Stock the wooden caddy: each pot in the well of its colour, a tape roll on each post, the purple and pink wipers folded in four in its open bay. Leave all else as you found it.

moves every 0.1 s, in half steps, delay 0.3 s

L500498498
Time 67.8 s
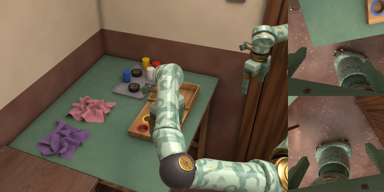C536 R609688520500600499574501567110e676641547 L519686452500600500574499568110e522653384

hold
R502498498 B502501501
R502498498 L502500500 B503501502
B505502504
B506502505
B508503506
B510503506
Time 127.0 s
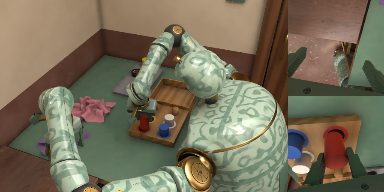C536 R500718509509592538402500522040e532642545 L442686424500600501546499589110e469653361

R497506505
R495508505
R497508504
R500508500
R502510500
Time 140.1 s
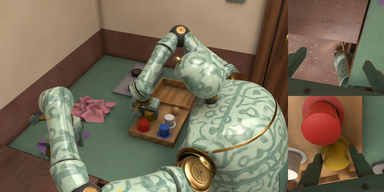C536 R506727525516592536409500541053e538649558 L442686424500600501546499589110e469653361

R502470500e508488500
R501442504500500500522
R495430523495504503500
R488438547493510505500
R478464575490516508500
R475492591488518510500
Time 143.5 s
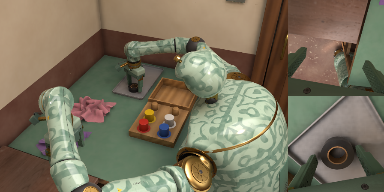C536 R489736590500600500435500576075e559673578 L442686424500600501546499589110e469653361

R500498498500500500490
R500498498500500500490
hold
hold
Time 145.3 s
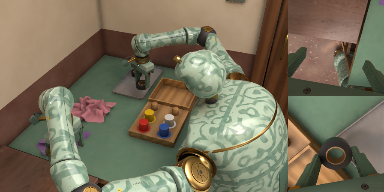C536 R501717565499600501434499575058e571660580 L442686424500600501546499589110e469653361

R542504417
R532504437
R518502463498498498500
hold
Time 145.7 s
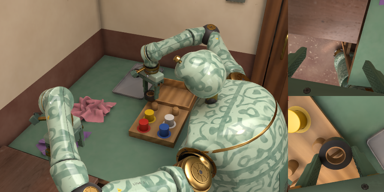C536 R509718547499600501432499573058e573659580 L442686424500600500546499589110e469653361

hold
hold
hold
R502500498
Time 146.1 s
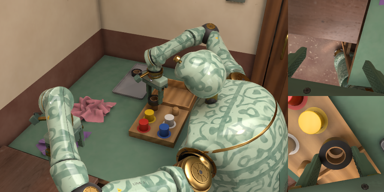C536 R512718541500600500431500573058e572657579 L442686424500600500546499589110e469653361

R504504501
R504508503
R504510503
R502510500
R502510500
R502510500
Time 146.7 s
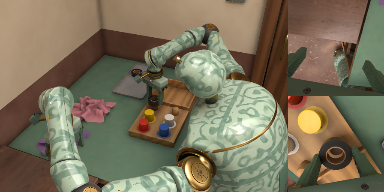C536 R512719541500600500431500573058e573658580 L442686424500600501546499589110e469653361

R500510500
R500510500
R500510500
R502510498
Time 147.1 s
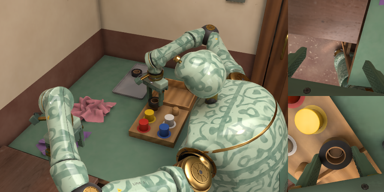C536 R512722541500600500431500573058e573660580 L442686424500600501546499589110e469653361

R502510498
R500512500
R500512500
R500510500
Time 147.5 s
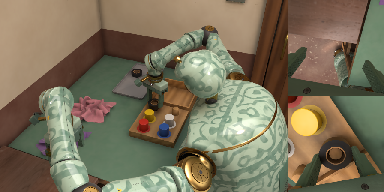C536 R512724541500600500431500573058e572661580 L442686424500600501546499589110e469653361

R502510498
R502510498
R502510498
R500506500
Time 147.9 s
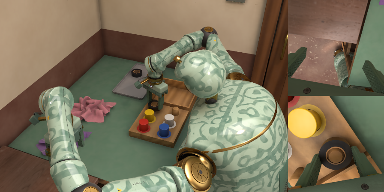C536 R512726541500600500431500573058e572662580 L442686424500600501546499589110e469653361

hold
hold
hold
R502500500500500500515
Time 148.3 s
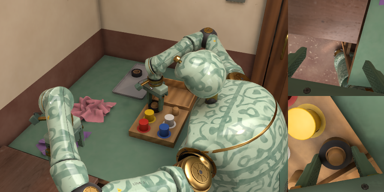C536 R512728541500600500431500573058e572663581 L442686424500600501546499589110e469653361

hold
hold
R500498498
hold
hold
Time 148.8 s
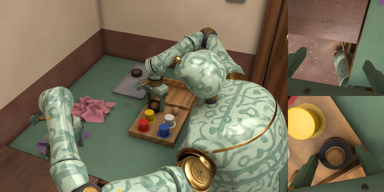C536 R512729541500600500431500573073e572663581 L442686424500600500546499589110e469653361

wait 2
R502468500
R501438504500502500503
R496422522500508502500e522460492
R486428546499514504500
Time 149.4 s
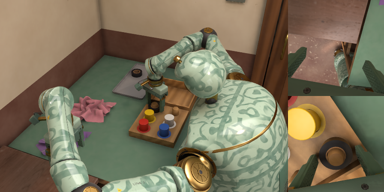C536 R512728541500600500431500573073e572662581 L442686424500600501546499589110e469653361

R476456577496522507500
R469488600496530509500
R466506613496534509500
R466506613498532510500
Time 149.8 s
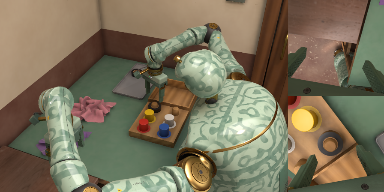C536 R511715546498600500435499576076e576656580 L442686424500600501546499589110e469653361

R467506612498532510500
R467506612498534510500
R466506613498534510500
R466506613500534510500
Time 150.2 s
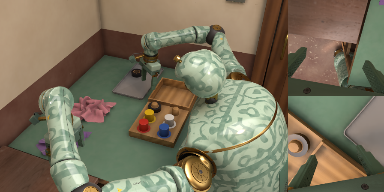C536 R505714568492600497454499589076e580661582 L442686424500600501546499589110e469653361

R466506615500534512500
R466506613500534512500
R466508613498534510500e447506491
R467508610498532510500
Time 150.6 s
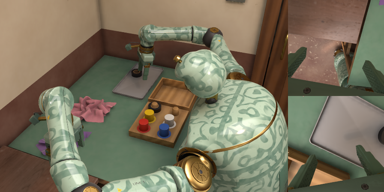C536 R497715594485599498479498598076e576665582 L442686424500600501546499589110e469653361

R470506594500528508500
R477504573500522508500
R488502540
R495500515
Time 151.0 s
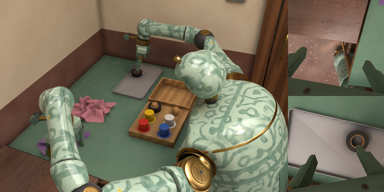C536 R491717617478598500502501600076e563667579 L442686424500600500546500589110e469653361

R498500502502502500500
R500498500502502500500
hold
hold
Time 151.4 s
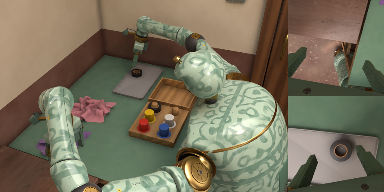C536 R489717624475597501509501600076e558668577 L442686424500600500546500589110e469653361

R504512499500492500500
R510526500500484500500
R514536503500478500500
R514540503502476500500
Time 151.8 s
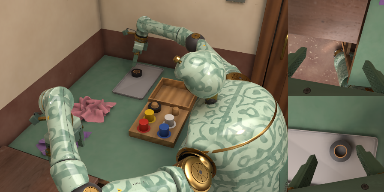C536 R489717624475597502510500600076e559668578 L442686424500600501546499589110e469653361

R512546500502480500500
R508552500500488500500
R502550498
R500542500500498500500
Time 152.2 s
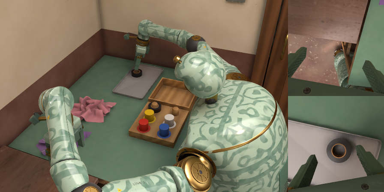C536 R491725624475597499494500600076e561673579 L442686424500600501546499589110e469653361

R500524500
R502508498
hold
R502498500500500502460
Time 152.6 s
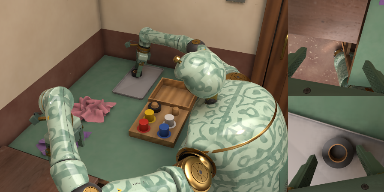C536 R492734624476597497490500599076e560677579 L442686424500600501546499589110e469653361

R500498500500500502460
R500498500500500500460
R500498498500500500490
R500498498500500500490
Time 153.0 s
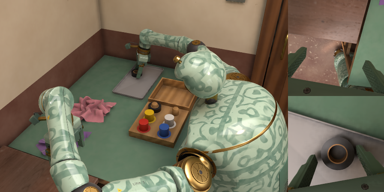C536 R492736624475597497490500599062e561678579 L442686424500600501546499589110e469653361

R502498500500500500490
hold
hold
R500498498
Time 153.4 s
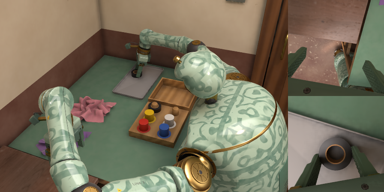C536 R492736624475597497490500599059e561678579 L442686424500600501546499589110e469653361

hold
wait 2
R500468500
R503436496e502464500
R510408484500494500500
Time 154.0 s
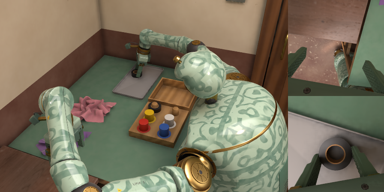C536 R492736624475597497490500599059e561678579 L442686424500600501546499589110e469653361

R517406469500486500500
R528434443500474500500
R539468420500464498500
R545492409500460498500
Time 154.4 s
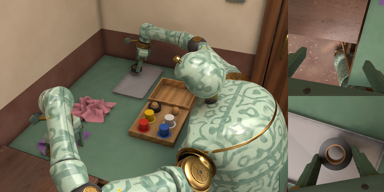C536 R492722622475597497487500599059e564670580 L442686424500600501546499589110e469653361

R546498405498458500500
R546502405498458500500
R546502405498458500500e556504504
R546502407498460498500e551500500
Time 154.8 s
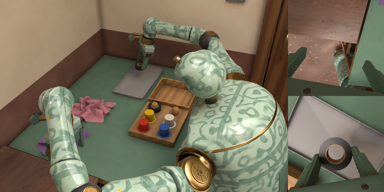C536 R499716609477597493467499594059e577668583 L442686424500600501546499589110e469653361

R546502405498460498500
R546502405498458498500
R546502407500458500500
R545502409500458500500
